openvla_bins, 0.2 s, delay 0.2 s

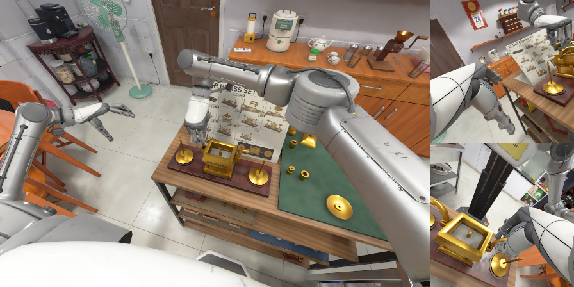R -49 -22 622, 1 64 77, -33 73 -60, 4, tips 16 38 134, 26 60 135, 7 57 135, -11 47 61. L -372 -66 668, 44 47 77, -55 81 -18, 104, tips 9 10 133, 25 -112 135, 6 -113 135, -11 -113 131. Base. Camera 654, 0 -63 -78

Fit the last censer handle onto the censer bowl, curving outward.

128 129 129 128 128 128 0 128 128 128 128 128 128 128 128 128 128 128 128 128 128 128 128 128 128 255 128 128 128 128 128 128 128 128 128 128 128 128 128 128 128
